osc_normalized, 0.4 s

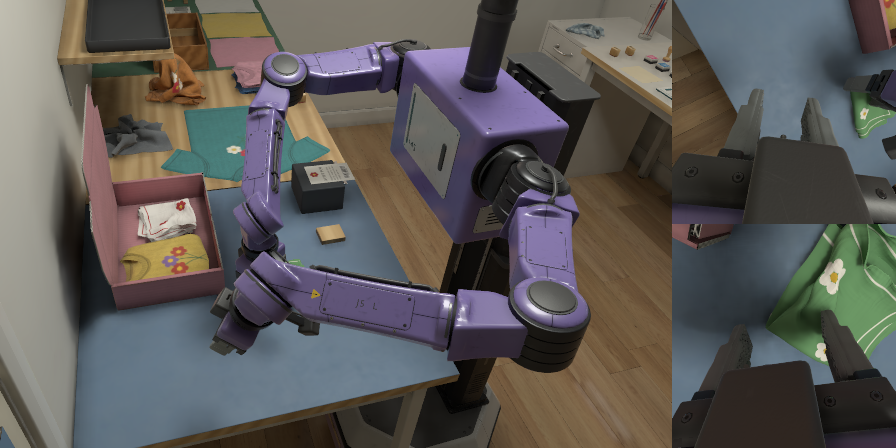R 471 47 32, -3 -3 -100, -80 -60 4, 69. L 571 254 187, 24 -42 -87, -57 -79 22, 39. Base. Camera 631 825 896, -28 -71 -64, -95 31 7

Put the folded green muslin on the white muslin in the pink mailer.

[-0.001, 0.000, -0.095, 0.000, 0.000, 0.000, -0.47, 0.000, 0.000, 0.000, 0.000, 0.000, 0.000, 0.17, 0.000, 0.000, 0.000]
